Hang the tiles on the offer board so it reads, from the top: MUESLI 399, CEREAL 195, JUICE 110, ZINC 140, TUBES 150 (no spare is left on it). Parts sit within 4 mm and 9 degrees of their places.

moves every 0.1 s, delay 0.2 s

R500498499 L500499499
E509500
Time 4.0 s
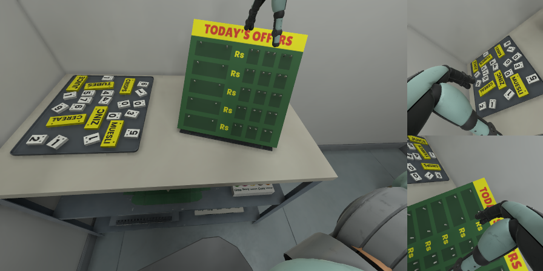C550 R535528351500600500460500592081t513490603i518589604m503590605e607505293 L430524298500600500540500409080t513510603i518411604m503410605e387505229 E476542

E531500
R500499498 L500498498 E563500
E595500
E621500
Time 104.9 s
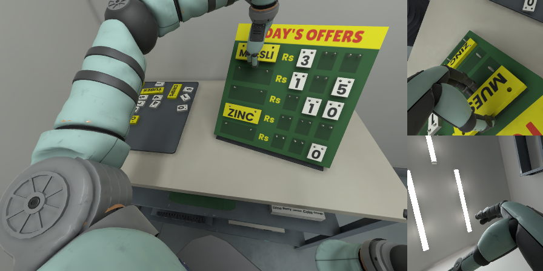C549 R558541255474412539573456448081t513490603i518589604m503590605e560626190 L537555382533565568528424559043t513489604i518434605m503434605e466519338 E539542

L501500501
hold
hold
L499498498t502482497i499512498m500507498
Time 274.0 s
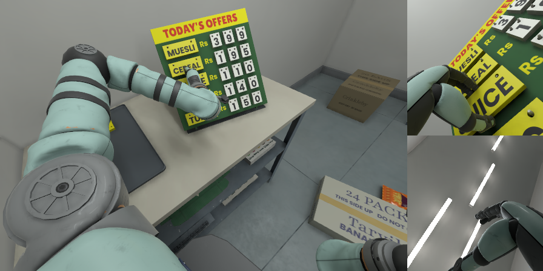C549 R557540254474412539573456448081t513490603i518589604m503590605e560626190 L482579387474564572522577440043t513488604i518433605m503433605e432536338 E539542

hold
L500498498
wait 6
L500497498t500490499i500507500m500503500
Lt501500500i500501500m500501500
Lt500501500i500499500m500499500
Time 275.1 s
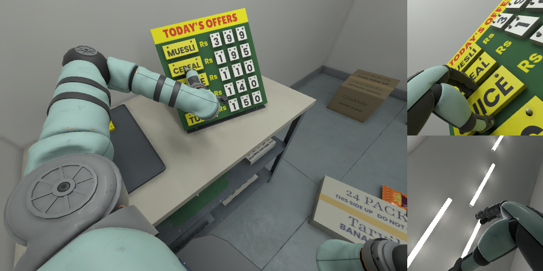C549 R557540254474412539573456448081t513490603i518589604m503590605e560626190 L482580387474564572522577440043t513488604i518433605m503433605e432536338 E539542

L500498498t500501500i500498500m500498500
Lt500501500i500497500m500497500
L500497498t500502500i500497500m500497500
L501495496m500497500
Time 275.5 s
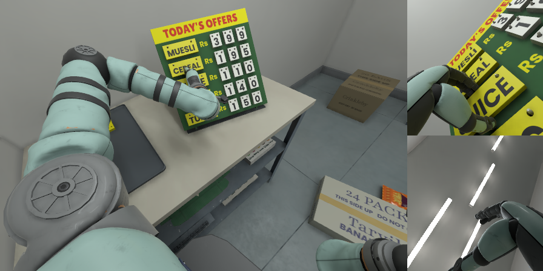C549 R557540254474412539573456448081t513490603i518589604m503590605e560626190 L482579387474564572522577440047t513491604i518431605m503431605e432536338 E539542

L502493492i500499500
L504489487t500501500m500499500
L505485484500501499500m500501500
L505482486502505497500t499500500m500501500
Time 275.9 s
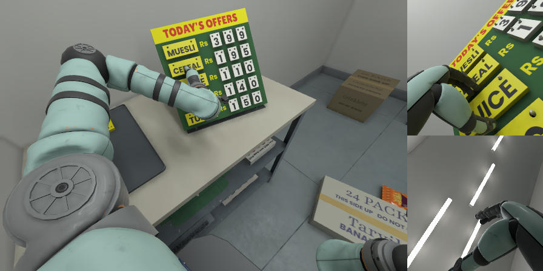C549 R557540254474412539573456448081t513490603i518589604m503590605e560626190 L482577384474564573522577440051t513493604i518429605m503428605e432534337 E539542

L505482490503509495500t500499500
L509482495502513492500
L518483499499514488500
L535489504494509484500
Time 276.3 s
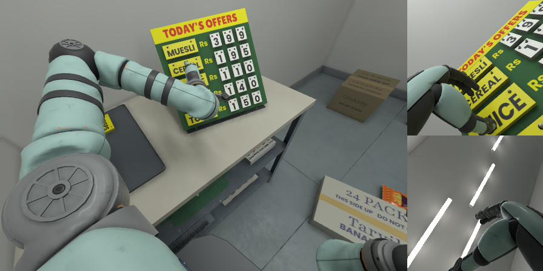C549 R557540254474412539574456448081t513490603i518589604m503590605e560626190 L485571380486563576521577440051t512493604i518429605m503429605e429532336 E539542

L552495507490502482500
L562498502490493488500e563500519
Re500497499 L561496494493485497500e582489514
L539484485502485509500e572471502
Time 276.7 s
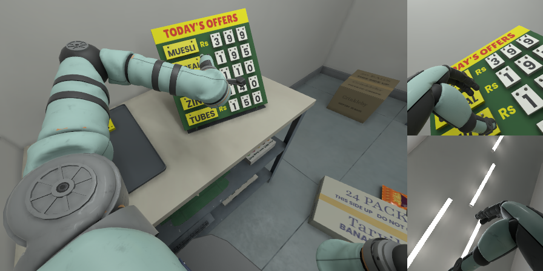C549 R558541255474412539574456448081t513490603i518589604m503590605e560626190 L507569383506573568535563430050t513492604i518429605m503429605e441534340 E539542

L509472481509490519500e549455488
L479459485510496519500
L459456489508500516500
L453462490504501512500
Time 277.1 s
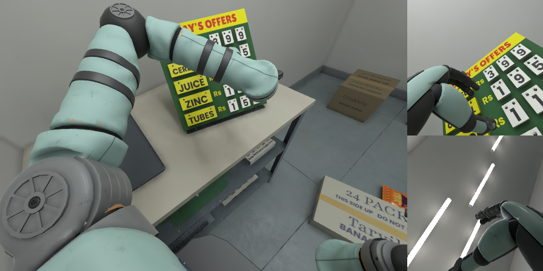C549 R557541255475411539574456448081t513490603i518589604m503590605e559626190 L512558377481565574531575442050t513492604i518429605m503429605e459516337 E539542

L456468490500501507500
L464476491497500503500
L472482491496499500500
L480489492497499499500
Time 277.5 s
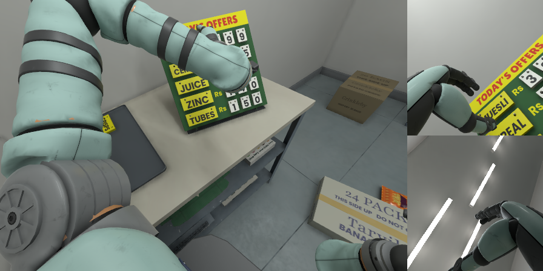C549 R558541255474412539573456448081t513490603i518589604m503590605e560626190 L496545374475560576521580443050t513492604i518429605m503429605e446508332 E539542

L486494494498498500500
L492497497
hold
hold
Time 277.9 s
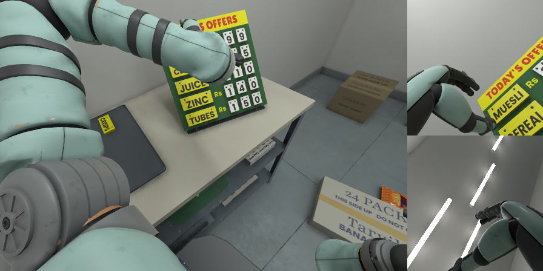C549 R558541255474412539573456448081t513490603i518589604m503590605e560626190 L488541371474564573522577440050t513492604i518429605m503429605e434508328 E539542

hold
hold
L500498498
hold
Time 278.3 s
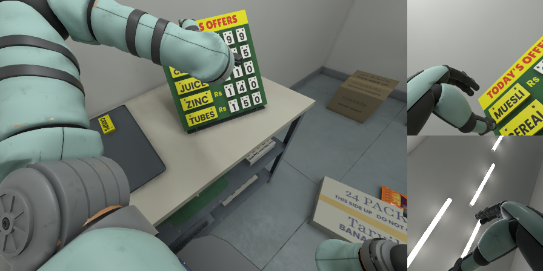C549 R558541255474412539573456448081t513490603i518589604m503590605e560626190 L487541371474564572522577440050t513492604i518429605m503429605e433507328 E539542

hold
hold
hold
hold
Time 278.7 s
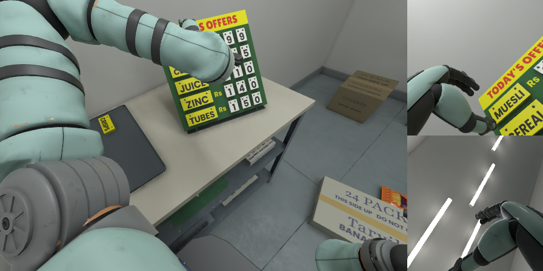C549 R558541255474412539573456448081t513490603i518589604m503590605e560626190 L488541371474564572522577440050t513492604i518429605m503429605e433507328 E539542

hold
hold
hold
hold
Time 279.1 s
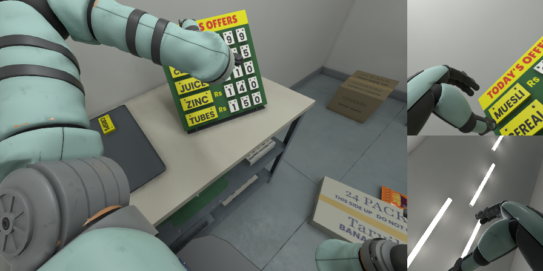C549 R558541255474412539573456448081t513490603i518589604m503590605e560626190 L488541371474564572522577440050t513492604i518429605m503429605e433507328 E539542

done
